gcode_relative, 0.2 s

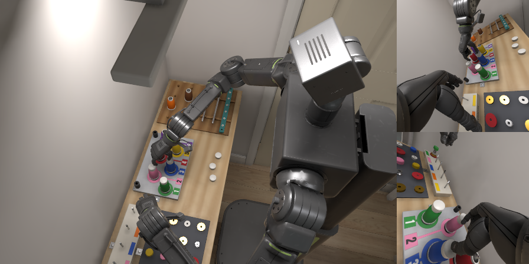R 497 -40 114, -1 -1 -100, 80 60 -2, 26, tips 12 12 104, 12 65 106, 6 36 62, -9 34 55, -18 33 50. L 450 189 196, 0 0 -100, -57 82 0, 81, tips 13 10 103, 18 -89 104, 3 -89 105, -11 -90 102, -24 -88 86. Base. Camera 236 504 1201, 12 -54 -83, -98 -21 0

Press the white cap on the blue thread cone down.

T1 G91 G1 X0.1 Y0.2 Z2.2 A0.0 B0.0 C0.0 S22.4
T1 M100 (thumb) 0.8 1.2 0.8
